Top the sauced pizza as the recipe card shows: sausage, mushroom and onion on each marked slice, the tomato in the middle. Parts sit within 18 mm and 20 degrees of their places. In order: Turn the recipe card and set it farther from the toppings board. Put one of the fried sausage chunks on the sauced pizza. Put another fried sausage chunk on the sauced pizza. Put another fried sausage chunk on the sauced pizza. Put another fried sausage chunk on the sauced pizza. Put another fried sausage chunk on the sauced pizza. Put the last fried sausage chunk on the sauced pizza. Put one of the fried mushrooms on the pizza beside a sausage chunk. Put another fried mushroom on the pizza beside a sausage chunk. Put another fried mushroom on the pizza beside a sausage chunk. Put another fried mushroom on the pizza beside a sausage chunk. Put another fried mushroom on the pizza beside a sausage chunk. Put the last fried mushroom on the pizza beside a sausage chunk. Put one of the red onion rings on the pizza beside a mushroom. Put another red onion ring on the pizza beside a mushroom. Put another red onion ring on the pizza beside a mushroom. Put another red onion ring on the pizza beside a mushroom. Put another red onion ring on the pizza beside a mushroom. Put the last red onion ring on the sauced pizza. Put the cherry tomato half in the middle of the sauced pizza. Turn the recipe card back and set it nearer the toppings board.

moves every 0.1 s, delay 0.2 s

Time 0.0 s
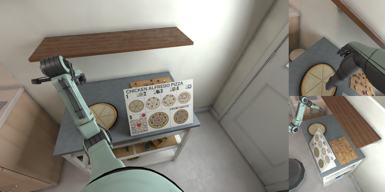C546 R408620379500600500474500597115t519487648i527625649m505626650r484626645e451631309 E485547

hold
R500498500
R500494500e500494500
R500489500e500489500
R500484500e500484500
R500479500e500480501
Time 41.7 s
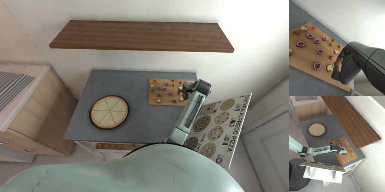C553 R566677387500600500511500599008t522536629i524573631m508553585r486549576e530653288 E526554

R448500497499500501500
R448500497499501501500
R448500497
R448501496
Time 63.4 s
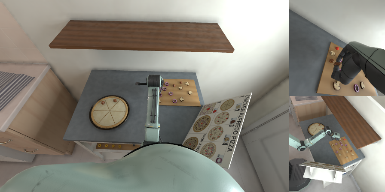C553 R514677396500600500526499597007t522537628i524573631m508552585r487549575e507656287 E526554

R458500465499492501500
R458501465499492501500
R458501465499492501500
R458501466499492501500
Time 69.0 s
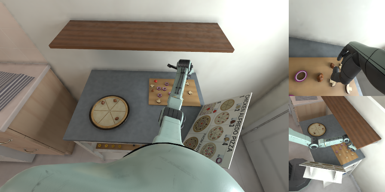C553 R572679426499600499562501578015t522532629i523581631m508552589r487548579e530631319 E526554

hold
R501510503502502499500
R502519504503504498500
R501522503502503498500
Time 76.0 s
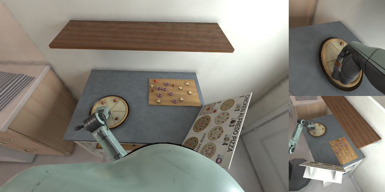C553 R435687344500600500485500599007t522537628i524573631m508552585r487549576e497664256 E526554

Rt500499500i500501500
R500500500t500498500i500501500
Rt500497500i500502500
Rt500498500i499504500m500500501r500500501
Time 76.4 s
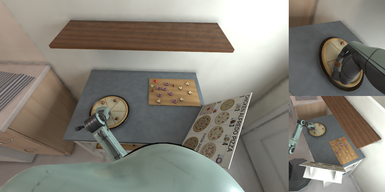C553 R435688344500600500485500599009t522536629i524574631m508552585r487549576e497664256 E526554

R500499500t500501500m500500503r500500502
R500495500t500501500r500500503
R501489500m500500503
R503482502r500500502
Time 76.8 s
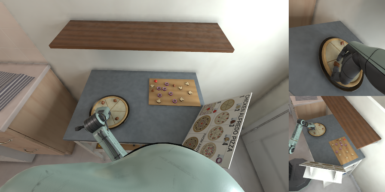C553 R435688344500600500485500599012t522534629i524578631m508552587r487549577e497664256 E526554

R507477506t500498500i500502500
R519480515500498500500
R532486524500497500500t500498500
R540492529500497500500
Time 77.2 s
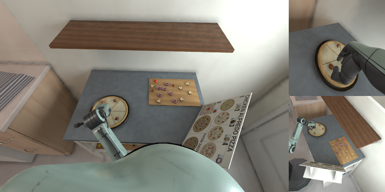C553 R437679346500600500485500599013t522533628i523579631m508552589r487549579e496664258 E526554

R543497531500497500500
R543499532500497500500
R543500532500497499500
R543500532501496499500
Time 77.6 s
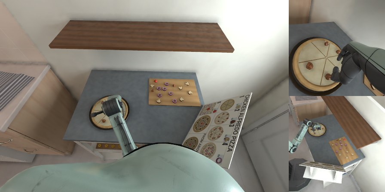C553 R455677359499600499480500598015t522532628i523580631m508552589r487549579e497663263 E526554

R543500532501496500500
R543499532501497500500
R543500531500497499500
R543500532500497499500
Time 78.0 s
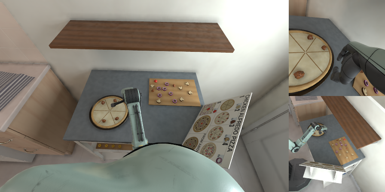C553 R474677373499600500474500596015t522532628i523580631m508552589r487549579e500662271 E526554

R543500532501497500500
R543500532501497500500
R543499531501497499500
R541500530501497499500
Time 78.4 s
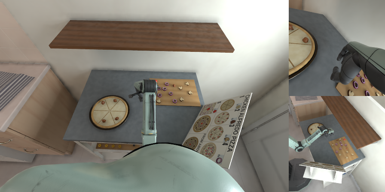C553 R493677387499600499468500595015t522532628i523580631m508552589r487549579e505659282 E526554

R538502528500497500500
R532503524500498500500
R525504519501498500500
R515505511
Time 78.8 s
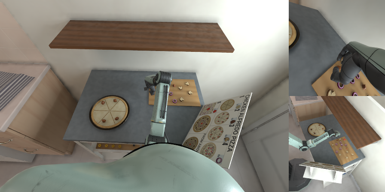C553 R511677400499600499464501593015t522532628i523580631m508552589r487549579e512653294 E526554

R508505505501500499500
R503503502
hold
hold
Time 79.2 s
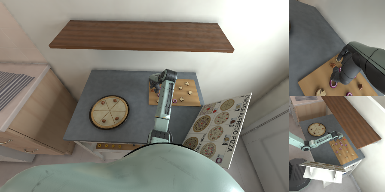C553 R517680405500600500462500593015t522532628i523580631m508552589r487549579e516650299 E526554

R498510502502500501500
R497519504503500501500
R498522503502500501500
R499519501
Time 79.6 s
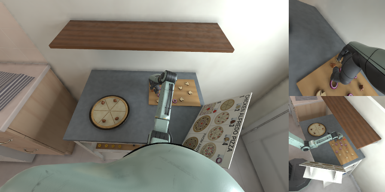C553 R517683406499600501462498593015t522532628i523580631m508552589r487549579e516650299 E526554

R500514500
R500508500
hold
R500503499i499501500
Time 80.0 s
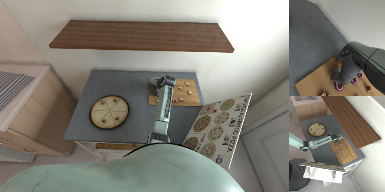C553 R516690406499600503462497593015t522532628i524580630m508552589r487549579e516651297 E526554

hold
Rt500503500i500497500
Rt500505500i500495500
hold
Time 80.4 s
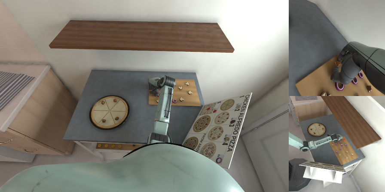C553 R516690406499600503462497593015t522532628i523580630m508552589r487549579e515652296 E526554

Ri500495500
Ri500496501
Rt500501501i500496501
Rt500498500i500499500
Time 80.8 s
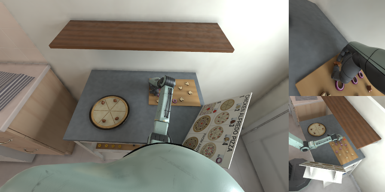C553 R516690406499600503462497593008t522537628i524575630m508552589r487549579e515652296 E526554

Rt500499499m500500498r500500498
Rt500501499i500498499m500500497r500500497
Rm500500497
Rm500500498r500500498
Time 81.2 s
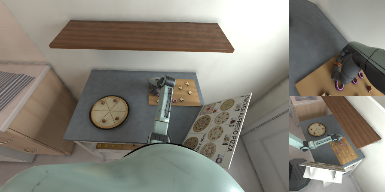C553 R516690406499600503462497593008t522536628i524573630m508552588r487549578e515652296 E526554

hold
R500499500m500500499
R500496500
R500491500
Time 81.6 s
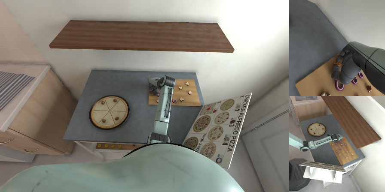C553 R516690406499600503462497593007t522537628i524573630m508552586r487549576e515652296 E526554

R500485500
R500482500
R500482500
R500487500
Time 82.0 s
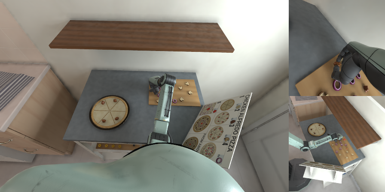C553 R516685406499600503463497593007t522537628i524573631m508552585r487549576e516651297 E526554

R500494500
hold
hold
R498497499498499499500
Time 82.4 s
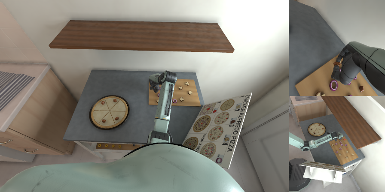C553 R516681406499600503462497593007t522537628i524573631m508552585r487549576e516650298 E526554

R495493497497497499500
R489492493498495499500
R483493489499492499500
R476495484500488500500
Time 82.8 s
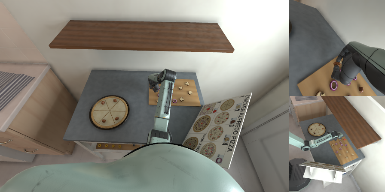C553 R515679405500600500460500591007t522537628i524573631m508552585r487549576e516650299 E526554

R471497480500485501500
R467498477499484500500
R465498476499483500500
R464500476499482501500
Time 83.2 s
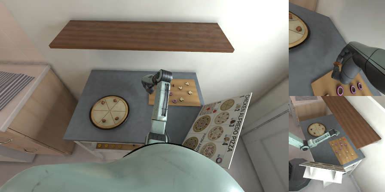C553 R503677398500600500443500582007t522537628i524573631m508552585r487549576e513651297 E526554

R465500476500482501500
R465500476500482501500
R464501475499482500500
R464500476499482500500
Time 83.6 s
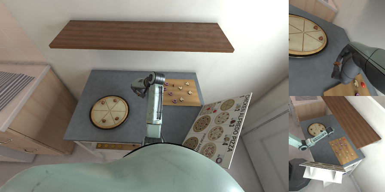C553 R488677387500600501423500564007t522537628i524573631m508552585r487549576e509654293 E526554

R464501476499482501500
R466503477499483501500
R468505478499484501500
R472509481499486501500
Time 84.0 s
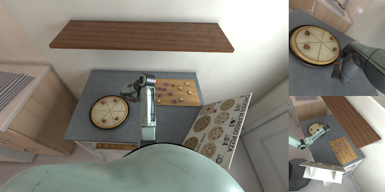C553 R472677376500600500409500541007t522537628i524573631m508552585r487549576e504655290 E526554

R478514484499489501500
R487518491500494500500
R495518497500498500500
R499514499
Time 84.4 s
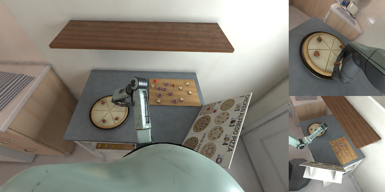C553 R461682368500600500403500523007t522537628i524573631m508552585r487549576e501656288 E526554

R501510500
R501506500i500499500
Rt500499500i500501500
R500501500
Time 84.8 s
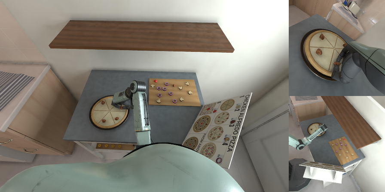C553 R460688368500600500402500522007t522537628i524573631m508552585r487549576e500657285 E526554

Rt500498500i500501500
R500500500i500502500
Rt500498500i500503500
Rt500499500i499504499m500500502r500500502
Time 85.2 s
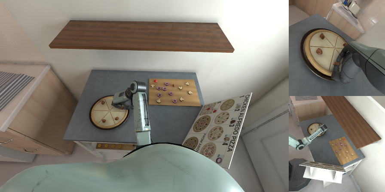C553 R460688368500600500402500522009t522535628i524574631m508552585r487549576e501657285 E526554

Ri499503500m500500503r500500503
R500499500m500500503
R500495500m500500502r500500502
R501490500
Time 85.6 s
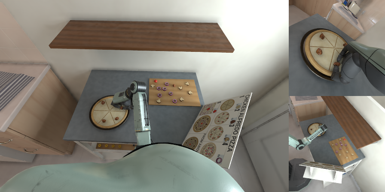C553 R460688368500600500402500522012t522534628i523578630m508552587r487549578e501657285 E526554

R503483501m500500501
R507477504500502500500t500498501i500502500
R520479511500505500500
R534486517500509500500
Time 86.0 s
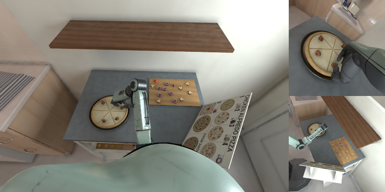C553 R461682368500600500403500522012t522534628i523579631m508552589r487549579e501657287 E526554

R543493522500511500500
R546496523499512500500
R546499523500513500500
R546500524500513499500
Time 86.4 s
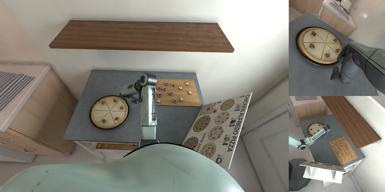C553 R477677376500600500407500536015t522532629i523580631m508552589r487549579e505655291 E526554

R547500524500513499500
R547500524501513499500
R547500524501512499500
R547500523500512500500
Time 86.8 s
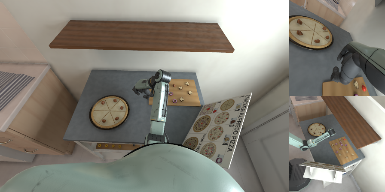C553 R497677387499600499416500554015t522532629i523580631m508552589r487549579e512652296 E526554

R546500524500513500500
R546500524501513499500
R547499524501513499500
R547500523501513499500
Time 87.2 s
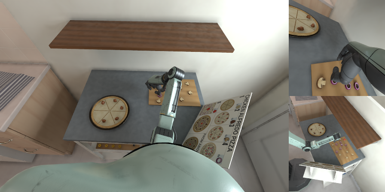C553 R518677397499600499428500569015t522532629i523580631m508552589r487549579e520648302 E526554

R547500524501513499500
R546500524501512499500
R544500523501512499500
R541502521501511499500
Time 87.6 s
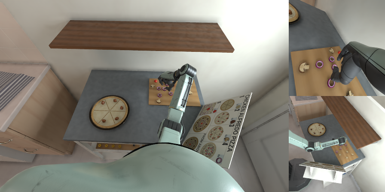C553 R539677408499600499442500582015t522532629i523580631m508552589r487549579e529641308 E526554

R534503518501510499500
R526504514501508499500
R516505509501505499500
R508505505
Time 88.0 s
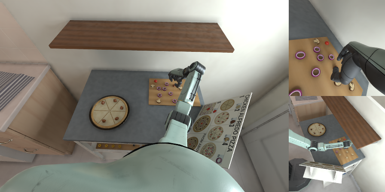C553 R556678416499600499456500590015t522532629i523580631m508552589r487549579e537632315 E526554

R503504502500501499500
hold
hold
hold
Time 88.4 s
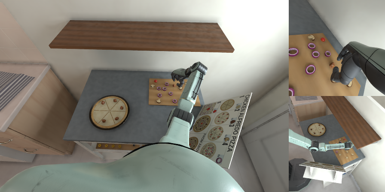C553 R560680418499600499459500591015t522532629i523580631m508552589r487549579e539630316 E526554

R497508503502496501500
R496517505504493501500
R498521504503495501500
R499519502
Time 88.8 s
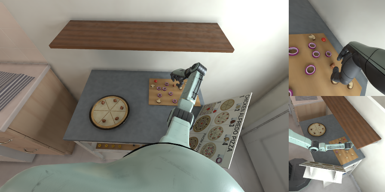C553 R559682419499600501456498590015t522532629i523580631m508552589r487549579e539629317 E526554

R500513500
R500507500
R500503500
hold
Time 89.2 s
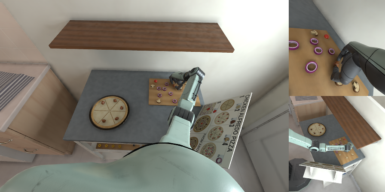C553 R559690420498600503453496588015t522532629i523580631m508552589r487549579e540628317 E526554

Rt500502500i500498500
Rt500505500i500495500
Ri500495500
Ri501495500
Ri501495500
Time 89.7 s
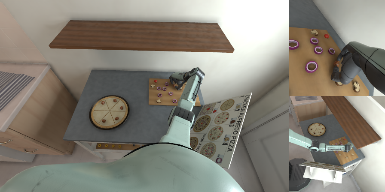C553 R559690420498600503453496588012t522534629i523578631m508552589r487549579e540628317 E526554

Rt500501500i500495500
Rt500498499i500499499
Rm500500498r500500498
Rt501501499i501498499m500500497r500500497
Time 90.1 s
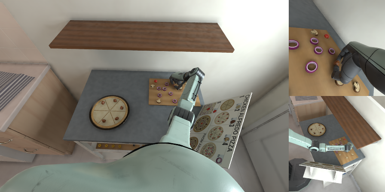C553 R559690420498600503453496588007t522537629i524573631m508552589r487549579e540628317 E526554

Ri500498500
Rm500500498r500500498
Rt500501500
R500500500m500500499
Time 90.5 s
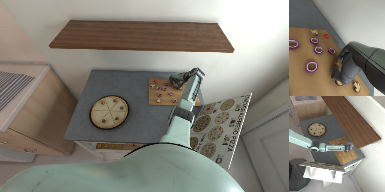C553 R559690420498600503453496588007t522536628i524572630m508552587r487549577e540628317 E526554

R500497500
R500493500
R500488500
R500484500
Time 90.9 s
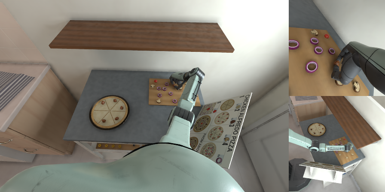C553 R559690420498600503453496588007t523536629i524572631m508552585r487549576e540628317 E526554

R500482500
R500483500
R500490500
hold
